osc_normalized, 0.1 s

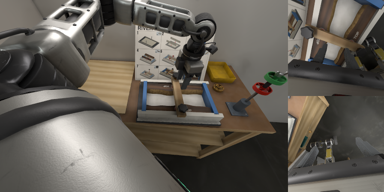R 371 -282 261, 0 0 -100, 0 -100 0, 110. L 447 181 154, -1 0 -100, -62 -78 0, 50. Base. Head 45 52. Camera 93 53 487, 43 44 -79, 71 -70 0

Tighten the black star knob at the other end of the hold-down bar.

[0.000, 0.000, 0.000, 0.000, 0.000, 0.000, -1.00, 0.027, 0.023, -0.007, 0.000, 0.002, 0.327, 0.10, 0.000, 0.000, 0.000, 0.000, 0.000]
